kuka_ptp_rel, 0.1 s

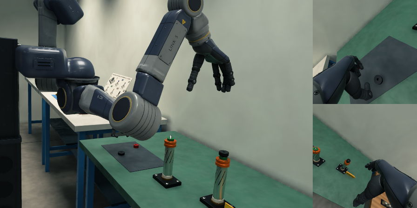R joints 80 95 -28 84 85 -116 3, 374 -459 463, 0 0 -100, 100 0 0, 96, tips 15 -12 123, 21 106 124, 4 106 125, -13 107 122, -28 104 102. L joints 64 90 -115 118 40 -50 72, 446 214 91, 0 -1 -100, -100 9 0, 28, tips 16 -17 107, 16 -76 108, 6 -43 74, -10 -40 66, -21 -39 59. Torso joints 579. Base. Camera -160 -1034 549, 53 83 -19, 85 -53 8

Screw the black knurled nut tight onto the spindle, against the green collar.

L: PTP_REL {A1 0.33, A2 -0.90, A3 -0.82, A4 -0.60, A5 -1.16, A6 0.56, A7 -0.08}
